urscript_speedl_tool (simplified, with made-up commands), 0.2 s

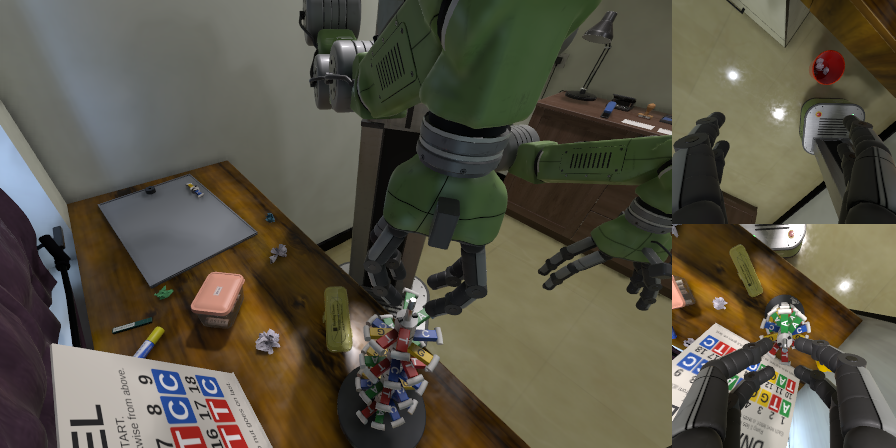R 93 253 212, 0 100 0, 96 0 -29, 23, tips 19 -19 146, 18 19 146, -18 19 146, -18 -19 147. L 480 423 365, 0 100 0, -96 0 27, 126, tips 18 74 147, 18 -74 147, -18 -74 147, -18 74 147. Base. Camera 579, 2 63 78, 100 -3 0

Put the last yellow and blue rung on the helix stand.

right: speedl(in_tool([-0.004, -0.067, -0.050, -0.01, -0.02, -0.06]), a=5)
right: rq_move(209)
right: set_thumb([0.000, 0.000, 0.000])
right: set_index([0.000, 0.000, 0.000])
right: set_middle([0.000, 0.000, 0.000])
right: set_ring([0.000, 0.000, 0.000])
left: speedl(in_tool([0.000, 0.000, 0.000, 0.00, 0.00, 0.00]), a=5)
left: rq_move(0)
left: set_thumb([0.000, 0.000, 0.000])
left: set_index([0.000, 0.000, 0.000])
left: set_middle([0.000, 0.000, 0.000])
left: set_ring([0.000, 0.000, 0.000])
set_base([0.000, 0.000, 0.00])
